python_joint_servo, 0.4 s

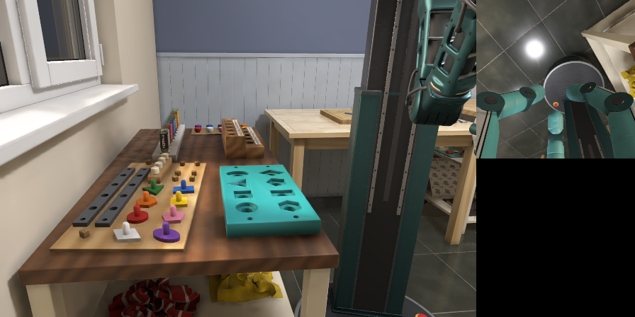R joints 8 17 126 31 -110 151, 454 0 1014, -1 0 -100, -77 -64 0, 30, tips 0 -23 153, 20 12 152, -20 12 152. Torso joints 742. Base. Camera 955 -309 1154, -94 -16 -31, -17 99 1
arm.servo_j([0.145, 0.296, 2.192, 0.541, -1.928, 2.639])
arm.gripper.move(0.030)
arm.move_thumb(0.000, -0.023, 0.153)
arm.move_index(0.020, 0.012, 0.152)
arm.move_middle(-0.020, 0.012, 0.152)
torso.move(0.742)
base.move(0.000, 0.000, 0.000)

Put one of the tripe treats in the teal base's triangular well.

arm.servo_j([0.145, 0.298, 2.186, 0.541, -1.924, 2.637])
arm.move_thumb(0.000, -0.024, 0.153)
arm.move_index(0.020, 0.011, 0.153)
arm.move_middle(-0.020, 0.011, 0.153)
base.move(0.007, 0.000, -0.016)
